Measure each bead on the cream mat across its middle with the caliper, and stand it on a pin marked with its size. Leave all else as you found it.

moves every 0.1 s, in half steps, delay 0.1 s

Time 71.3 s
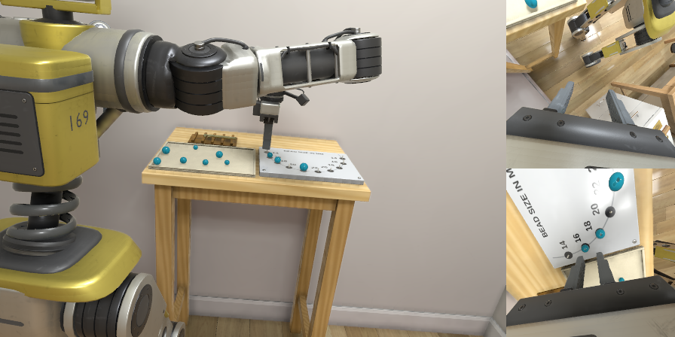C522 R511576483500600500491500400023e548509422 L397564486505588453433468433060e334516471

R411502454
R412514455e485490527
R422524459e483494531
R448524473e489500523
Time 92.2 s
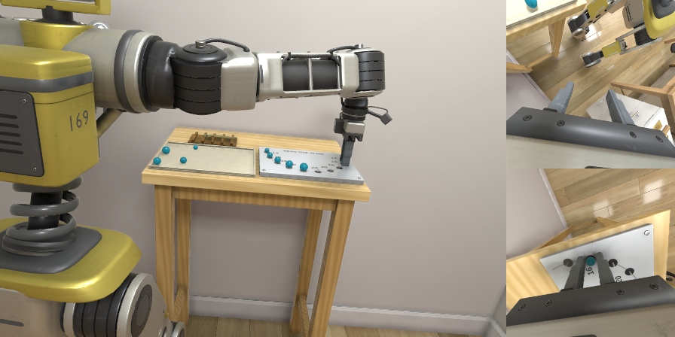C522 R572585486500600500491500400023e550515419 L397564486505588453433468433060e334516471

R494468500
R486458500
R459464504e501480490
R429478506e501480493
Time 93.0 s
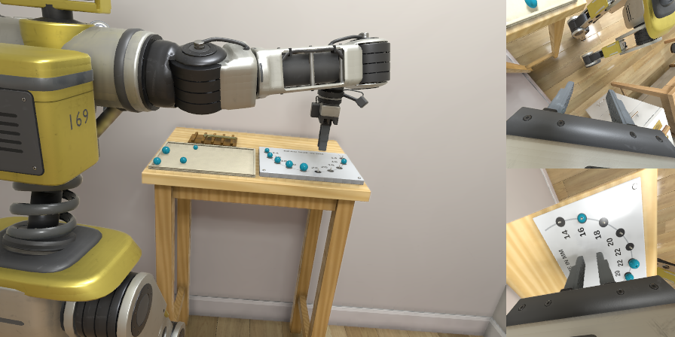C522 R548576489500600500491500400023e550510418 L397564486505588453433468433060e334516471

R390500509
R391500510e482484535
R391500510
R390500509
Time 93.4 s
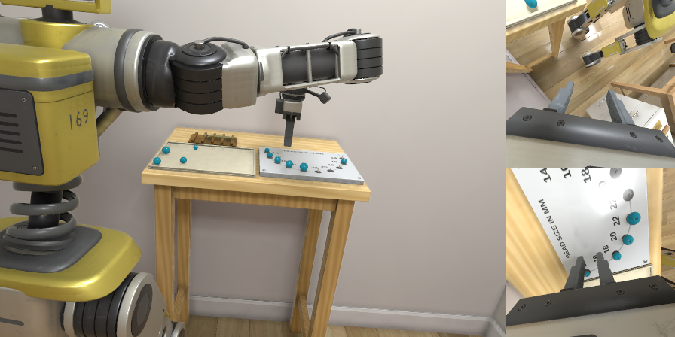C522 R524576491500600500491500400023e547508425 L397564486505588453433468433060e334516471

R390502509
R391500510500500500500
R390500512e455484557
R390500509e449482557
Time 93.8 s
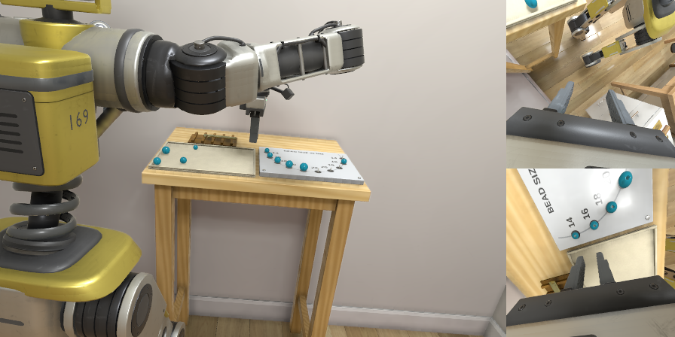C522 R500576493500600500491500400023e538505437 L397564486505588453433468433060e334516471

R390500509
R391504510
R397514510
R410522509
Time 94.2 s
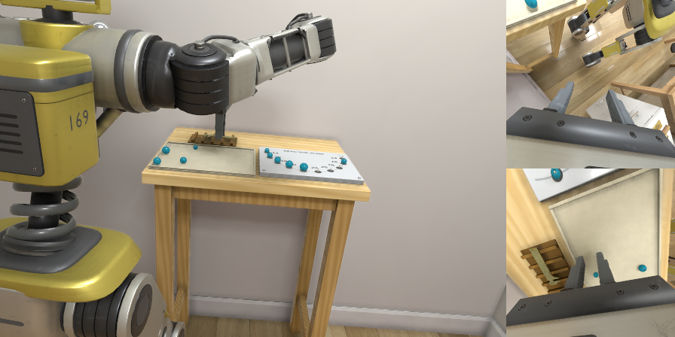C522 R476576495500600500491500400023e525504450 L397564486505588453433468433060e334516471

R439524504
R469518503
R489512500
R499506501
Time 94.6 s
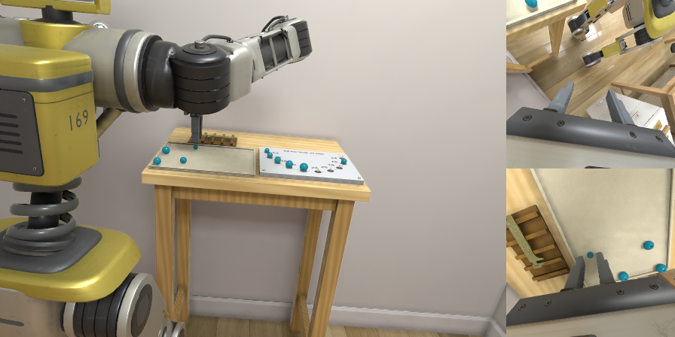C522 R464581496500600500490500400023e519506454 L397564486505588453433468433060e334516471

hold
hold
R500500500
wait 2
R500504500
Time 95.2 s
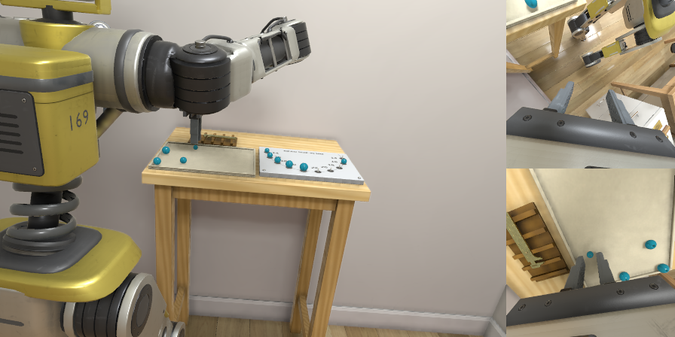C522 R464581497500600500491500400023e519506455 L397564486505588453433468433060e334516471

R500512500
R500522500
R500526500
R500520500
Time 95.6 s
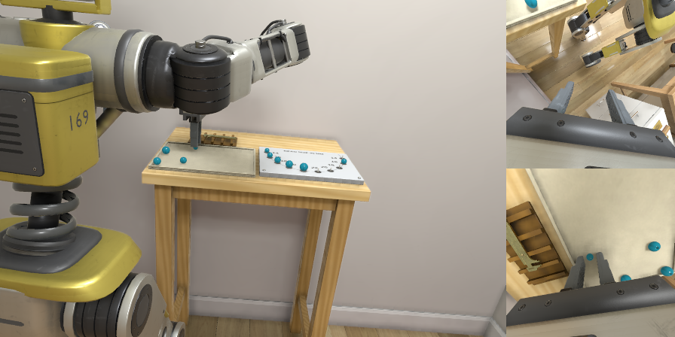C522 R464585497500600500491500400023e519508455 L397564486505588453433468433060e334516471

R500510500
R500504500
Re496494501
R500500500500500500488
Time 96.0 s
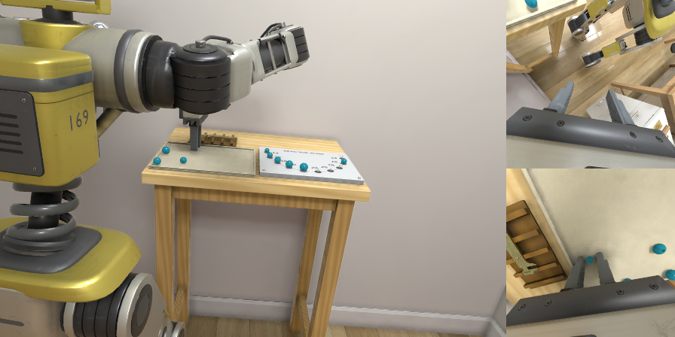C522 R464587497500600500491500400023e518509455 L397564486505588453433468433060e334516471

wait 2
R500500500500500500497
R500500500500500500497
R500500500500500500497
R500500500500500500497
R500500500500500500497
R500500500500500500497
R500500500500500500497
R500500500500500500497
R500500500500500500497
R500500500500500500497
R500500500500500500497
R500498500500500500497
R500492500500500500497
R501482501500500500497
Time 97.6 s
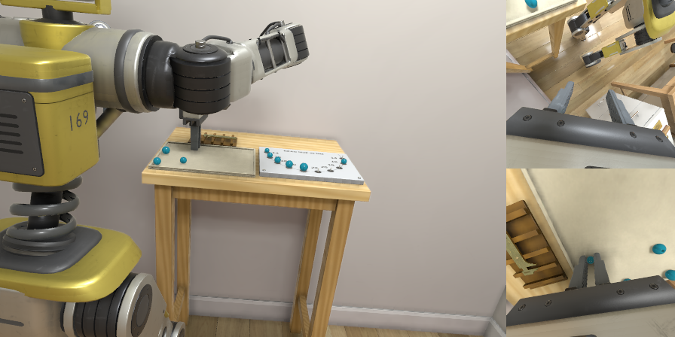C522 R464587496500600500491500400013e518508455 L397564486505588453433468433060e334516471

R504464501500500500497
R514452500500500500497
R542460500500500500497
R574474500500500500497
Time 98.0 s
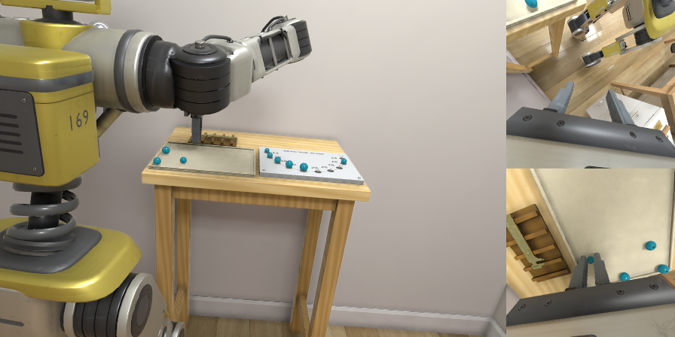C522 R467578497500600500491500400013e522504452 L396564486505588453433468433060e334516471

R593488500500500500497
R606496501500500500497
R610502500500500500497e554502449
R610502500500500500497
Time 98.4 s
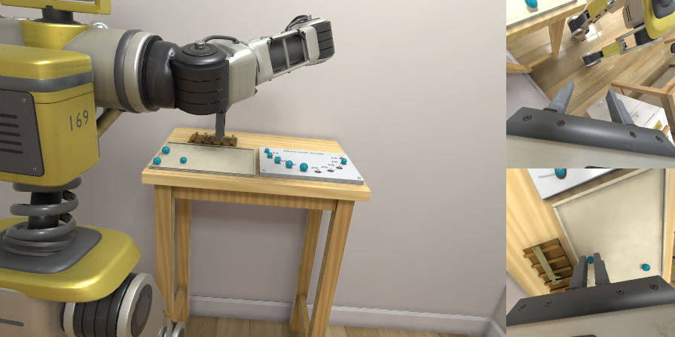C522 R488576497500600500491500400013e535505441 L397564486505588453433468433060e334516471

R609500501500500500497
R612500501499500499497
R612500501499500499497
R609500501500500500497
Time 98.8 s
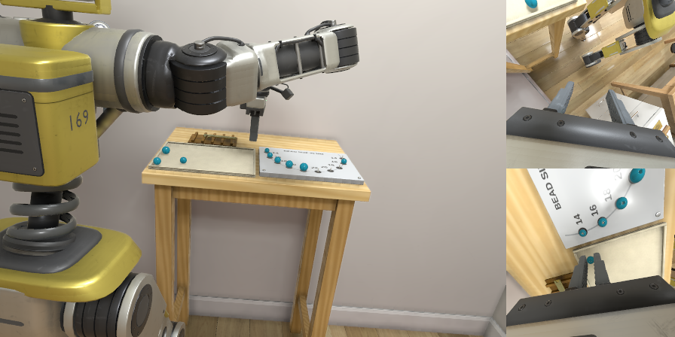C522 R512576497500600500491500400013e543508432 L397564486505588453433468433060e334516471

R609500501500500500497
R610500500499500499497
R609500501499500499497e510506482
R609502501500500500506e506502489
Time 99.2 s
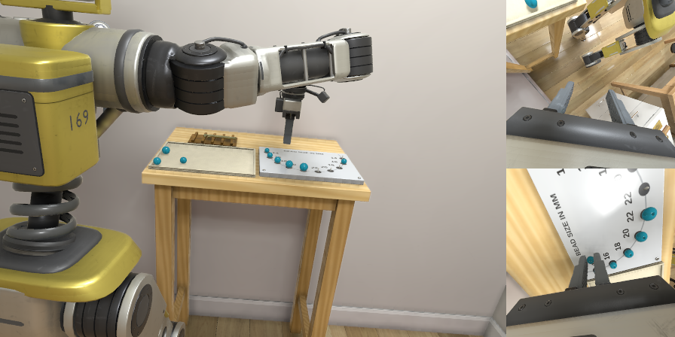C522 R536576497499600500491500400013e547510426 L397564486505588453433468433060e334516471

R609502501
R609504501
R603508501
R595512501
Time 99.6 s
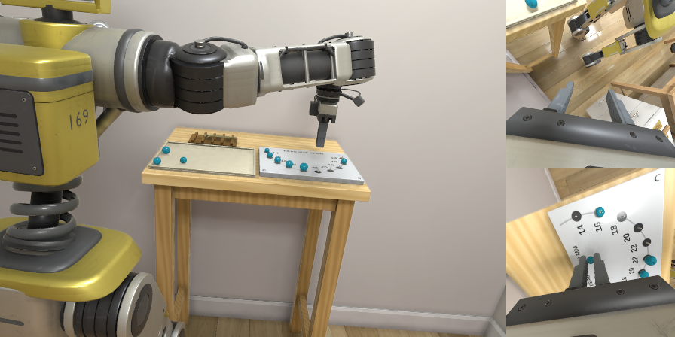C522 R560577496499600500491500400013e546512427 L397564486505588453433468433060e334516471

R566514501
R535512501
R514506503
R504504501
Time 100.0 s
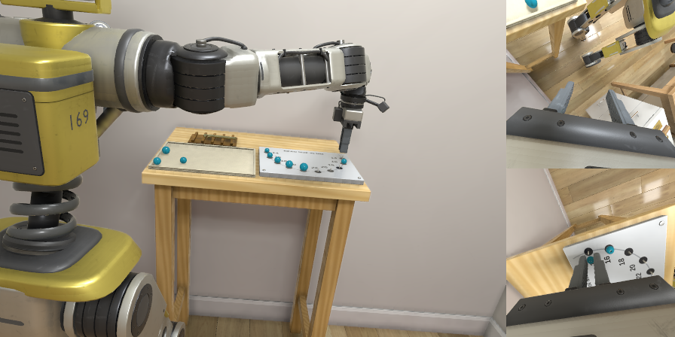C522 R573580496500600500491500400013e544515431 L397564486505588453433468433060e334516471

hold
hold
hold
R500502503
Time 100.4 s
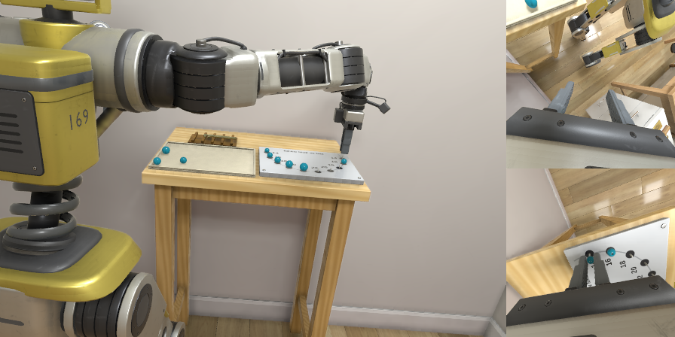C522 R573580497500600500491500400013e544515431 L397564486505588453433468433060e334516471

R499506504
R499512504
R499514501
R500516500
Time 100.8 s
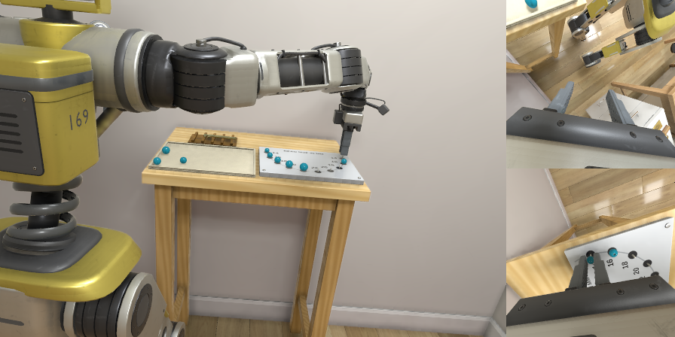C522 R573582497500600500491500400013e544516432 L397564486505588453433468433060e334516471

R500516500
R500512500
R500508500500500500510
R500504500500500500508
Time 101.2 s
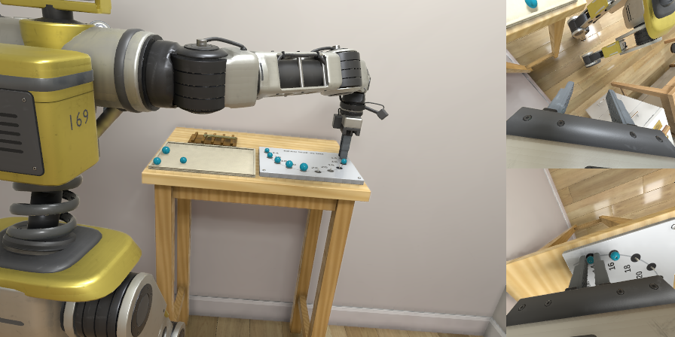C522 R573585497500600500491500400021e543518433 L397564486505588453433468433060e334516471

hold
hold
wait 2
R500492500
R500484500
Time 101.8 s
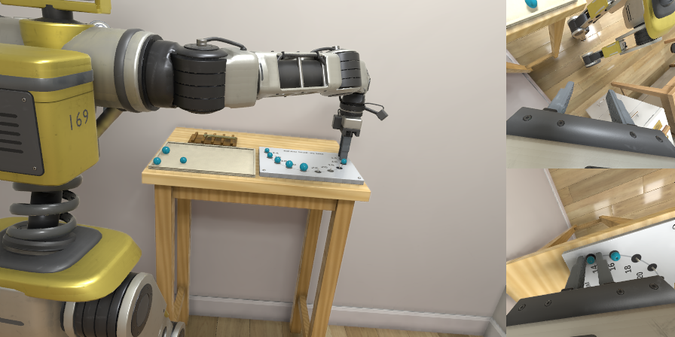C522 R573584497500600500491500400021e543517433 L397564486505588453433468433060e334516471

R496470499
R489460497
R463462489
R436476482500500500506
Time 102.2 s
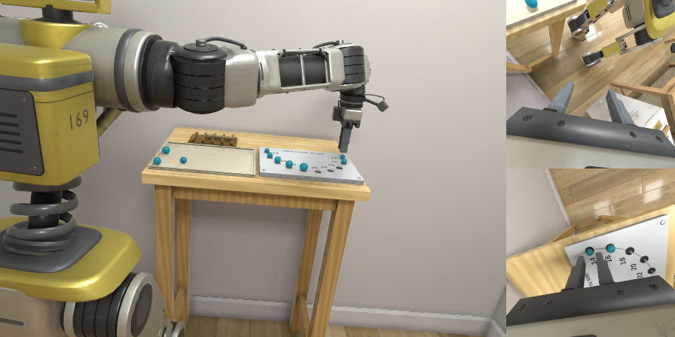C522 R569577496500600500491500400021e546513429 L397564486505588453433468433060e334516471

R414488476e523482452
R401496475e517484458
R395500472500500500500e513490467
R395502472e508494477
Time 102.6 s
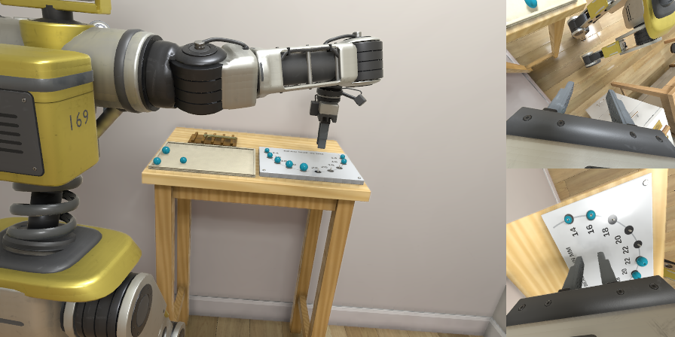C522 R548575491500600500491500400027e550510419 L397564486505588453433468433060e334516471

R395500472
R395500472
R394500473
R394500473
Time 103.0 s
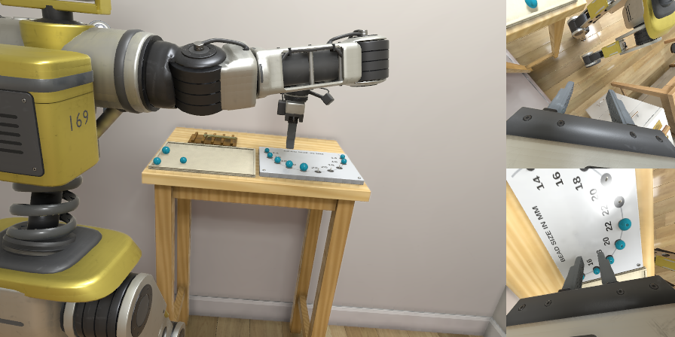C522 R526576485500600500491500400027e550509418 L397564486505588453433468433060e334516471

R395500472e490484518
R395500472
R395500472
R395500472
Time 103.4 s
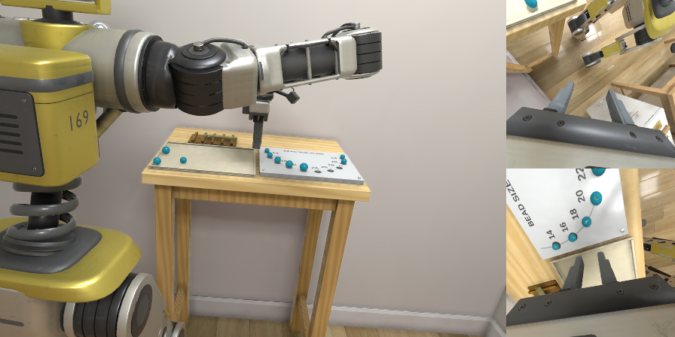C522 R502575479500600500491500400027e547506424 L397564486505588453433468433060e334516471

R397502473500500500500
R397502473
R395502472e452478560
R398504472
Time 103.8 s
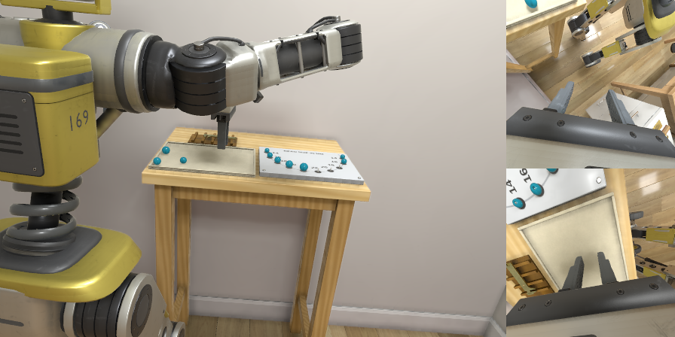C522 R479576473501600500491500400027e538503436 L397564486505588453433468433060e334516471

R404514475
R415522478
R445522485
R473518493
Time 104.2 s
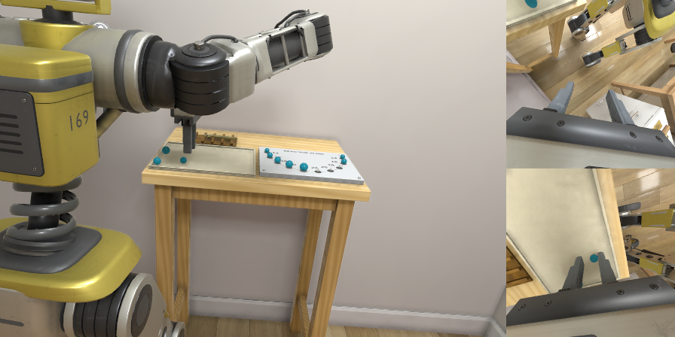C522 R462580468501600500491500400027e527503448 L396564486505588453433468433060e334516471

R490512499
R497506500
hold
hold
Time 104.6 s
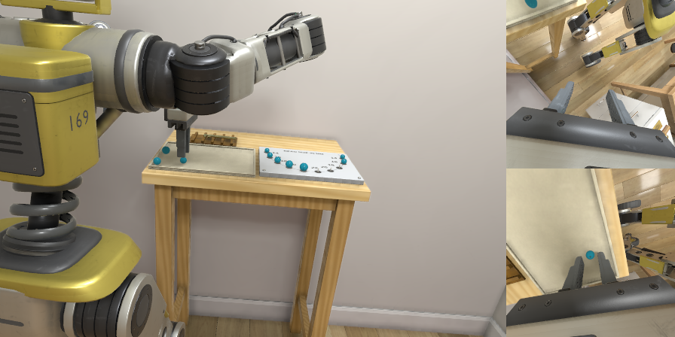C522 R461581468500600500491500400027e526503449 L397564486505588453433468433060e334516471

hold
R501506501
R501512501
R500520500
R500526500
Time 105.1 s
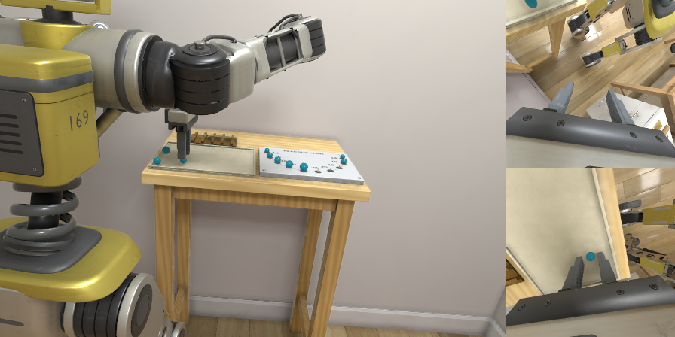C522 R461584468500600500491500400027e526505449 L397564486505588453433468433060e334516471

R500520500
R500510500
hold
hold
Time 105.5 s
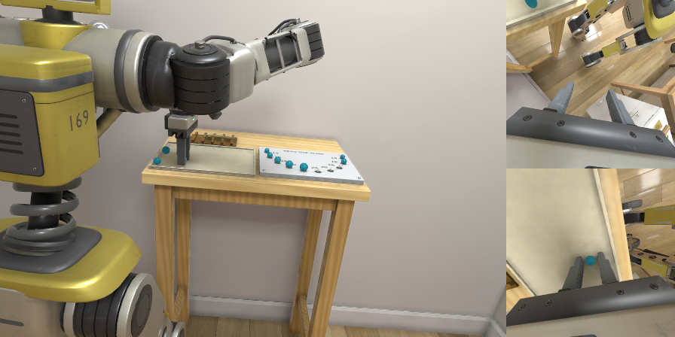C522 R461587468500600500491500400027e526506450 L397564486505588453433468433060e334516471

R500500500501500501488
hold
R500500500500500500500
R500500500500500500496
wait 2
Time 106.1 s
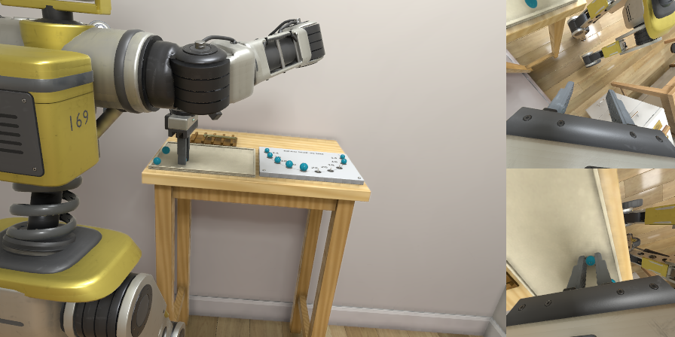C522 R461587468500600500491500400017e526507450 L397564486505588453433468433060e334516471

R500492500
R501482501
R504464501
R513452501e513472482
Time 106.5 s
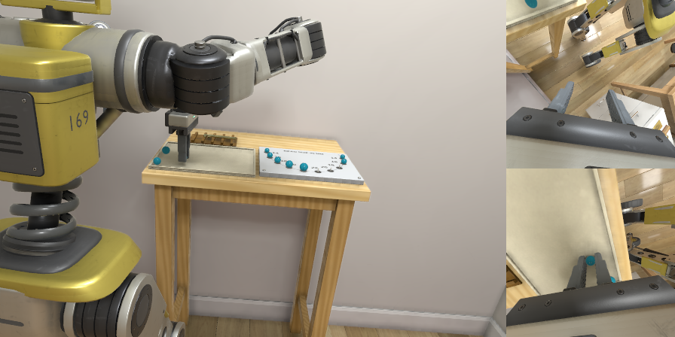C522 R461583468500600500491500400017e527505449 L397564486505588453433468433060e334516471

R540458503e532476465
R568474506499500499500
R591490508
R603498510
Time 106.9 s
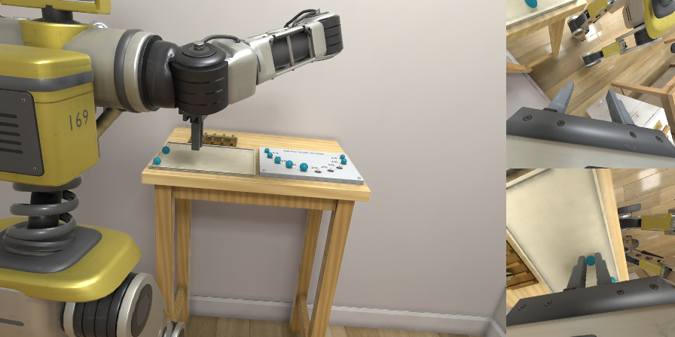C522 R474576469500600500491500400017e537503438 L397564486505588453433468433060e334516471

R609500510
R609500510
R609500510e539518429
R609500510e531516435
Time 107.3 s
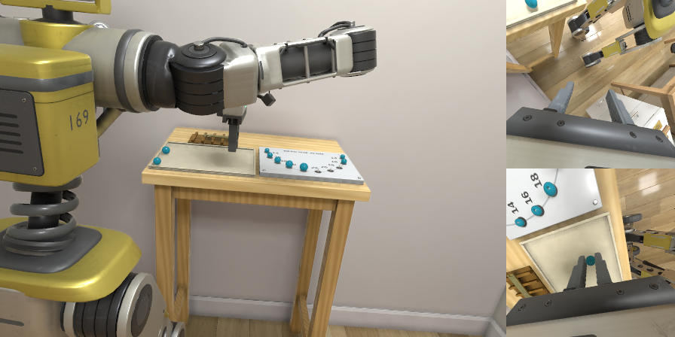C522 R498576471500600500491500400017e548507421 L397564486505588453433468433060e334516471

R606500510e525518441
R606500510e520516446
R608500511
R609500510
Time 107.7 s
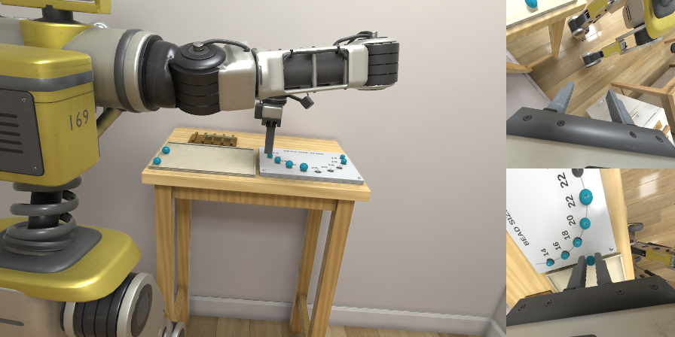C522 R522576473500600500491500400017e553511409 L397564486505588453433468433060e334516471

R608500511
R606500510
R606502510
R606504510500500500500
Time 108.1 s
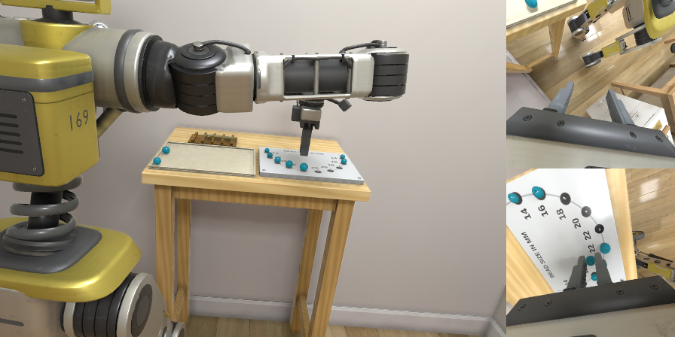C522 R546576475500600500491500400017e554514404 L397564486505588453433468433060e334516471

R600508510
R591512508e497496514
R562512508
R533510504
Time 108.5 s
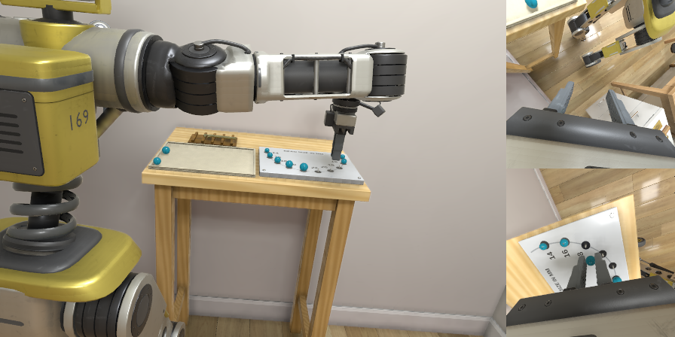C522 R565578477499600500491500400017e554514406 L397564486505588453433468433060e334516471

R513508501
R503504503
R499502501
hold
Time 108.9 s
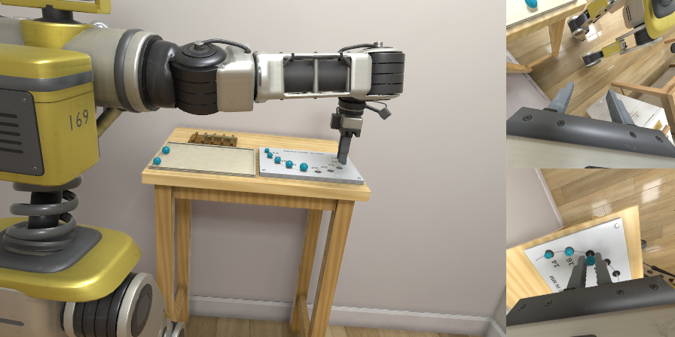C522 R566580477500600500491500400017e554514407 L397564486505588453433468433060e334516471

hold
R499504501
R497506503
R497510503
R499514501
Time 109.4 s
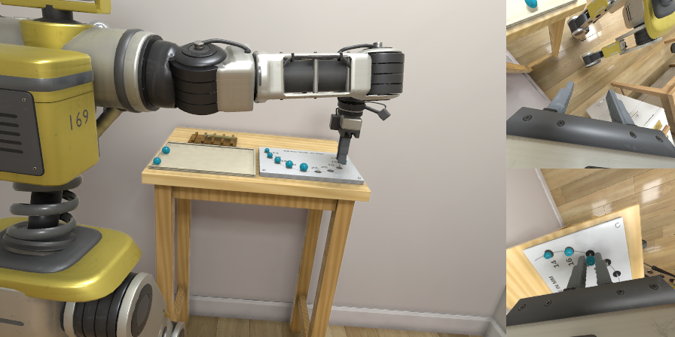C522 R566581477500600500491500400017e554514407 L397564486505588453433468433060e334516471

R500516500
R500516500
R497514500
R497508500500500500510
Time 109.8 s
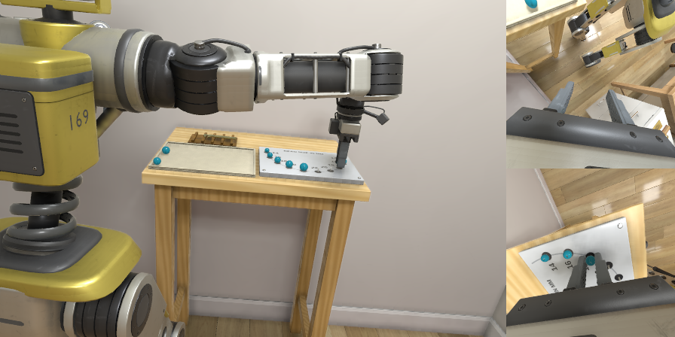C522 R566584477500600500491500400017e554515408 L397564486505588453433468433060e334516471

R497502500500500500508
hold
hold
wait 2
R500494500
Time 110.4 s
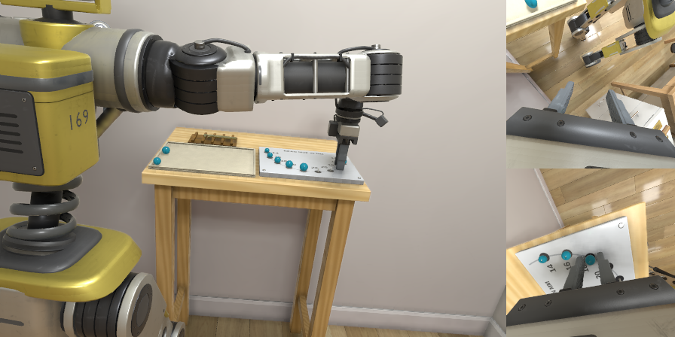C522 R566585477500600500491500400025e554515408 L397564486505588453433468433060e334516471

R500484500
R496468501
R486458500
R458466500
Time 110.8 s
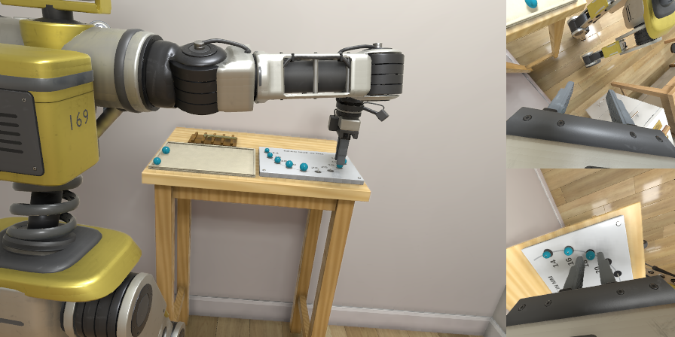C522 R564579478500600500491500400025e554514407 L397564486505588453433468433060e334516471

R429478503500500500506
R407490506
R394498504e496486513
R390500503
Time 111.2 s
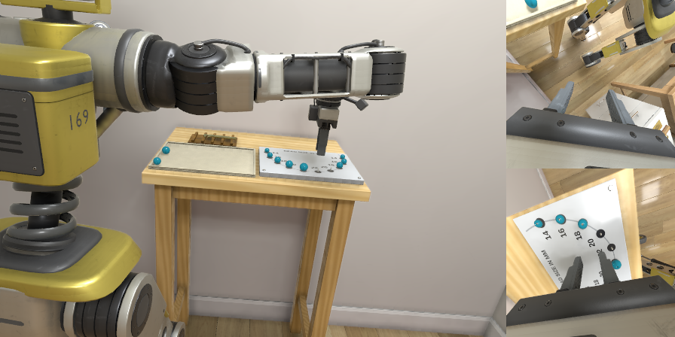C522 R545576479500600500491500400031e554512407 L397564486505588453433468433060e334516471

R388498504
R388502504
R390502503
R391500504e480480548
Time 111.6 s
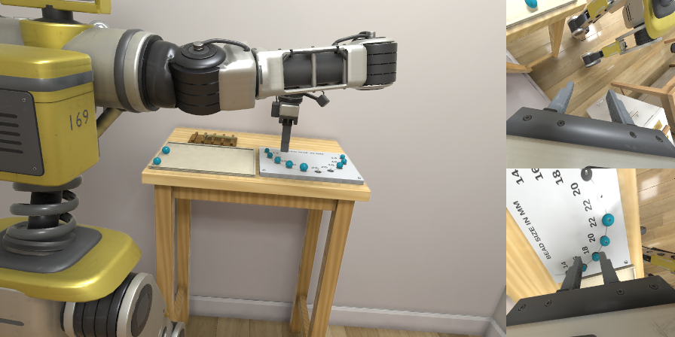C522 R521576480500600500491500400031e551510415 L397564486505588453433468433060e334516471

R390500506e472476559
R390500506
R390500503
R390500503
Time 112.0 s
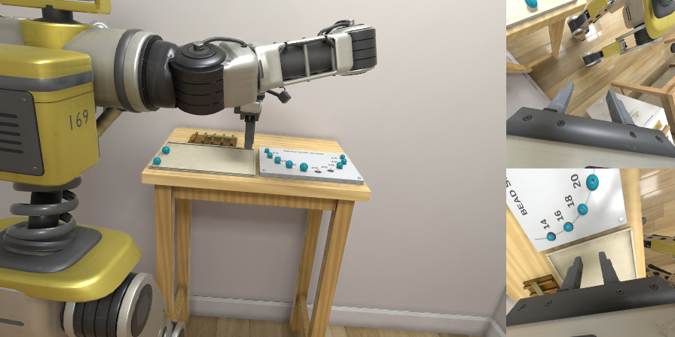C522 R497576481500600500491500400031e544505429 L397564486505588453433468433060e334516471

R390500503
R390500506e439482569
R390500506e428482569
R390500506e424488565
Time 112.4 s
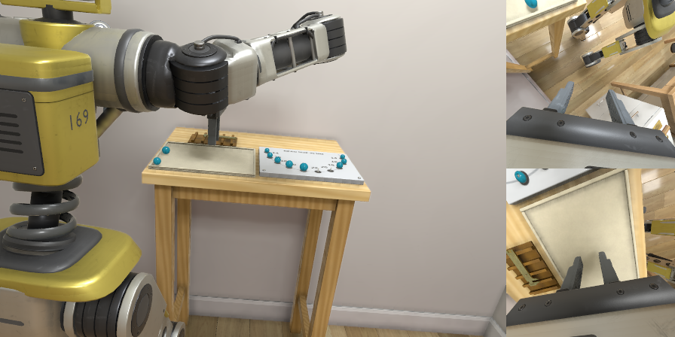C522 R472576482500600500491500400031e531502444 L397564486505588453433468433060e334516471

R391504504e420496561
R397512504e421502554
R409522503
R439524502
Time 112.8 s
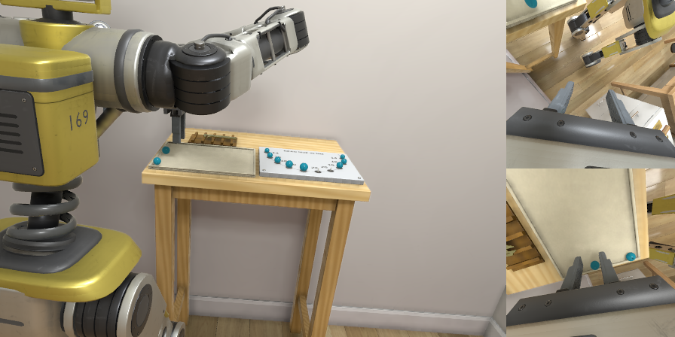C522 R450578483500600500490500400031e513502457 L396564486505588453433468433060e334516471

R467520501
R490512501
R499506501
hold
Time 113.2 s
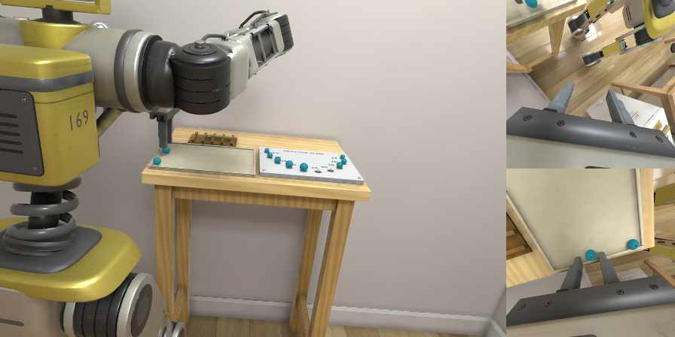C522 R446581483500600500491500400031e510504459 L397564486505588453433468433060e334516471

R500500500
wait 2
R500504500
R500510500
R501520499
